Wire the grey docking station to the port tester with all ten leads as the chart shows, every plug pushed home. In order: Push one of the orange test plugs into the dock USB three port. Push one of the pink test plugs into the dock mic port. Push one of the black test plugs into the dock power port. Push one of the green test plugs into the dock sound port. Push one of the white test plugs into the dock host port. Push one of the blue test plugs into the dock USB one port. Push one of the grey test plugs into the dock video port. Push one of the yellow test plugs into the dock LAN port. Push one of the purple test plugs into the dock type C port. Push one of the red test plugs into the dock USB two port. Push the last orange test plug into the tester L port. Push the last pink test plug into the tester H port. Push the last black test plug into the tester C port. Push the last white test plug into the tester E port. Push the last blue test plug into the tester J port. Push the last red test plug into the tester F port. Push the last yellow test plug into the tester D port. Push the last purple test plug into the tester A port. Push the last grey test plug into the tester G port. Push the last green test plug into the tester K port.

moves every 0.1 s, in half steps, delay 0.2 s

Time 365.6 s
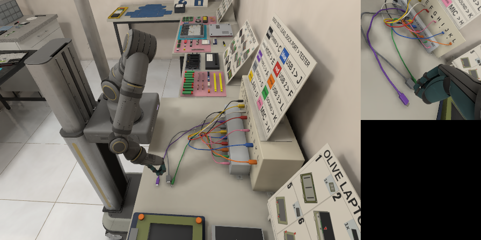C542 R475678373500600495600500505000t513539601i519545604m504541602e471566410

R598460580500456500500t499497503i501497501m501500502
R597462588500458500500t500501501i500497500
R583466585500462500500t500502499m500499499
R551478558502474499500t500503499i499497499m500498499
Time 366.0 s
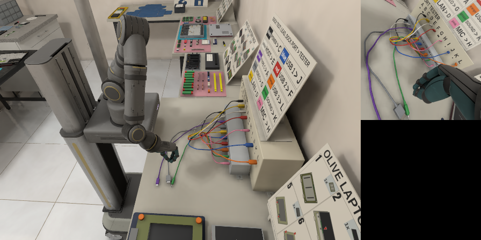C542 R491669385501600495595501532000t513535604i520544606m505542605e464558423

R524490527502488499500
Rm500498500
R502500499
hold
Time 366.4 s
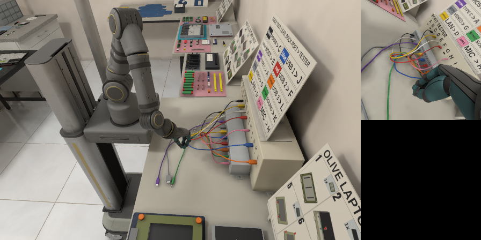C542 R500666395502600495589500545000t513536604i520543606m505542605e461556426

R492496491500506500500t500502499i500499499m500500499
R478486474500518500500t500496500i500504500m500506500
R464480454500528500500t499490500i501510500m500512500
R455480441500536500500t499488501i500509500m500513501
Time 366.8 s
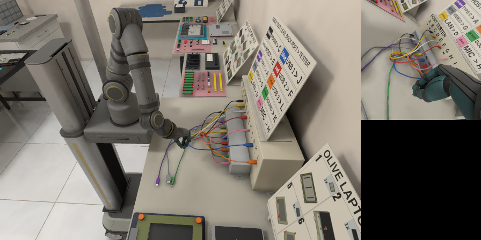C542 R499665394502600495590500544000t513535604i520543605m505542605e461556426

R452486436500540500500i500509500
R454494435500542500500
R450506437500540500500
R444522438501538502500
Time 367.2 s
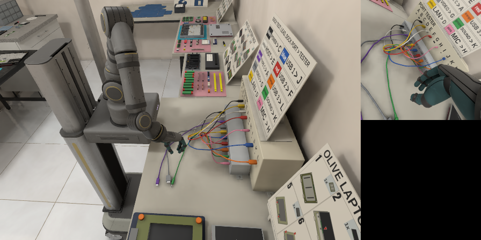C542 R492662384502600495597500524017t512524605i520553605m505555605e455554425

R438544447501534502500
R435568458498528501500
R441582474498520501500
R454580487498514501500
